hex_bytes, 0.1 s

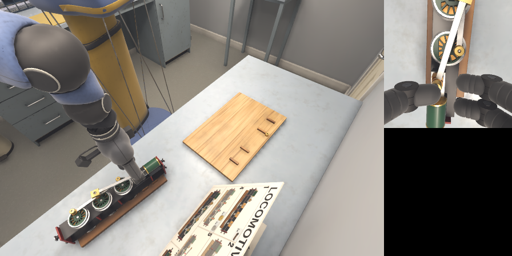R -194 504 249, 1 100 0, -66 0 75, 15, tips 0 -20 159, 15 18 161, -15 18 160. Camera 633, -3 79 61, 100 3 0

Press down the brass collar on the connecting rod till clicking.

7FD806828800800801E62800800800800800800800800800
